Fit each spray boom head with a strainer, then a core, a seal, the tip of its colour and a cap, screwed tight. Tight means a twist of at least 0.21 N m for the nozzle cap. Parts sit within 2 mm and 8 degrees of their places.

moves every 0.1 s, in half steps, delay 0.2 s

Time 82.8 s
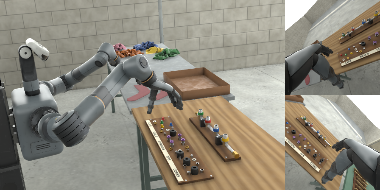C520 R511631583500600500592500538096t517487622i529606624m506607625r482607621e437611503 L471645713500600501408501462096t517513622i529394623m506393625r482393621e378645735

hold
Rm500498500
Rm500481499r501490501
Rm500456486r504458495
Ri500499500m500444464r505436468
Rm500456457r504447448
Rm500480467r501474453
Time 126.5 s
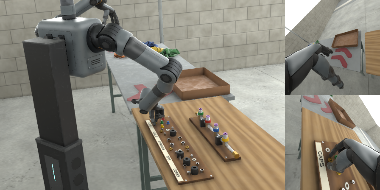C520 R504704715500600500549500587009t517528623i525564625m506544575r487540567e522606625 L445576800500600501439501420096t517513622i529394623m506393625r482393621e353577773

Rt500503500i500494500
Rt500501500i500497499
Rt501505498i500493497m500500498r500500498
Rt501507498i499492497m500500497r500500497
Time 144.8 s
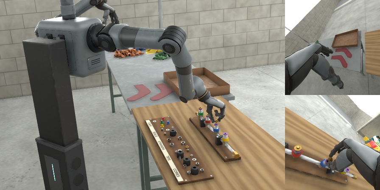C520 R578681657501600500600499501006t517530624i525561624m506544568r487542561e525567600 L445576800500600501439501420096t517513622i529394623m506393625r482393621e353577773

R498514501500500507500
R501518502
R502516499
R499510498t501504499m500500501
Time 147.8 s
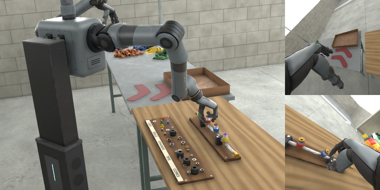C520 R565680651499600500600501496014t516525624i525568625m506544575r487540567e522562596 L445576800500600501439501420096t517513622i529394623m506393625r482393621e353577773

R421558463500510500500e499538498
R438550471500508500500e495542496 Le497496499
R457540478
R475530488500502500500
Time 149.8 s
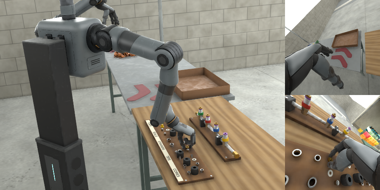C520 R539705638501600500599499486005t516530624i525561626m506544575r487540567e520581595 L445576800500600501439501420096t517513622i529394623m506393625r482393621e353576773

Rt501510498i499491497m500500497r500500497
Rm500500497r500500497
R502498499
R511480495t502509498m500500497r500500497
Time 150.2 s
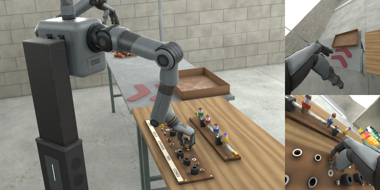C520 R539705638500600500599500486004t516531623i525560625m506544572r487540564e520581595 L445576800500600501439501420096t517513622i529394623m506393625r482393621e353576773

R524456494
R553440489t503509498i499490497m500500497r500500497
R581436485
R595438481m500500497r500501498
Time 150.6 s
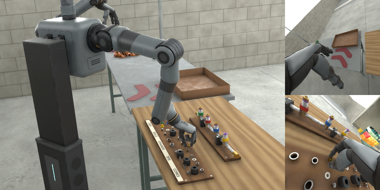C520 R542700637500600500599500486004t515531624i525560625m506544568r487540560e521577594 L445576800500600501439501420096t517513622i529394623m506393625r482393621e353576773

R599442480501500497500
R601444479
R598448481m500501498r500501499
R586462482499500498500
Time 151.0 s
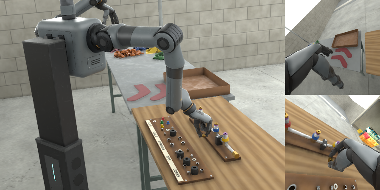C520 R561687634501600500599499486004t515531624i525560625m506544565r487541558e521563593 L445576800500600501439501420096t517513622i529394623m506393625r482393621e353576773

R569478486
R544500490
R521516496
R506514498
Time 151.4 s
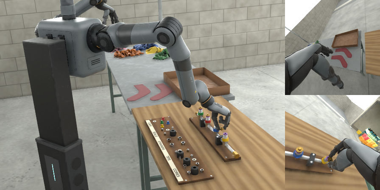C520 R581679630502600500599498486004t515531624i525560625m506545564r487542557e520558594 L445575800500600501439501420096t517513622i529394623m506393625r482393621e353576773

hold
hold
hold
hold
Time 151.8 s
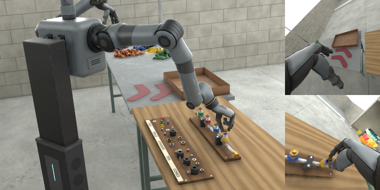C520 R583681629502600499599498486004t515531624i525560625m506545563r487542557e521561594 L445576800500600501439501420096t517513622i529394623m506393625r482393621e353576773

hold
R498508501
R499516503t504509498r500501499
R499518503
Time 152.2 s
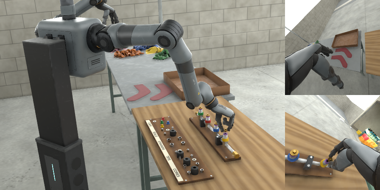C520 R583681629502600499599498486004t515531624i525560625m506545563r487542557e521561594 L445576800500600501439501420096t517513622i529394623m506393625r482393621e353576773

R500514500
R500508500
hold
hold
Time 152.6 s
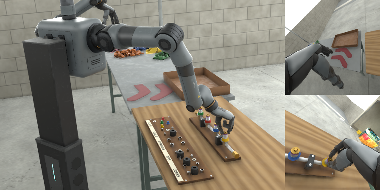C520 R583684630502600499599498486005t516531624i525560625m506545563r486543556e522564595 L445576800500600501439501420096t517513622i529394623m506393625r482393621e353576773

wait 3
Rt501505499i499495499
Rt500499500i500499500
Ri500501500
Rt500498500i500501500
Rt500498500i500502500
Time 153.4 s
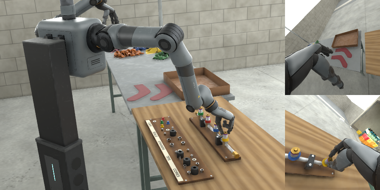C520 R583684630502600499599498486005t516531624i525561626m506545563r486543556e522564595 L445576800500600501439501420096t517513622i529394623m506393625r482393621e353576773

Rt500497500i500503500
Rt501494499i501507499m500499504r500498504
Rt501496499i501505499m500500506r500497506
Rm500500506r500498507
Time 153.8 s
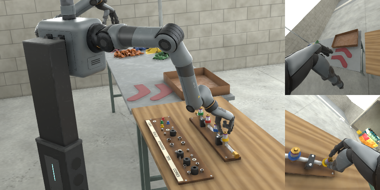C520 R583685630502600499599498486009t516528624i525563626m506545563r486543556e522564595 L445576800500600501439501420096t517513622i529394623m506393625r482393621e353576773

Rt500501500m500500506r500499506
Rt500501500m500500505r500500505
Rm500499505
R500484500
